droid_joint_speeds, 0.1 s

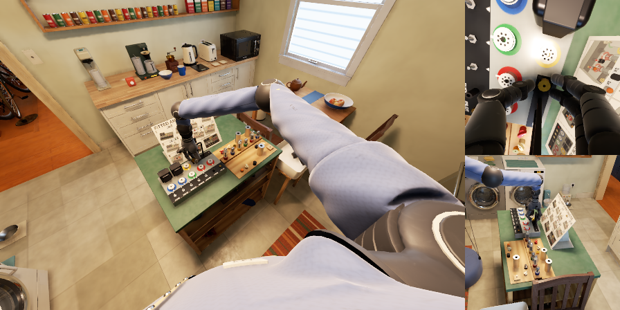R joints 82 13 -104 77 -72 -4 121, 834 40 928, 0 0 -100, 84 55 0, 28, tips 0 -26 176, 15 25 178, -15 24 178. Torso joints 900. Base. Head -17 49. Camera 149 -11 1716, 62 -20 -76, -29 -96 1

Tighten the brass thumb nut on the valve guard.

[-0.01, 0.00, 0.00, -0.01, 0.00, 0.00, 0.00, 0.82, 0.000, 0.000, 0.000, 0.000, 0.000, 0.000, 0.000, 0.000, 0.000, 0.000, 0.000, 0.000, 0.00, 0.00, 0.00]
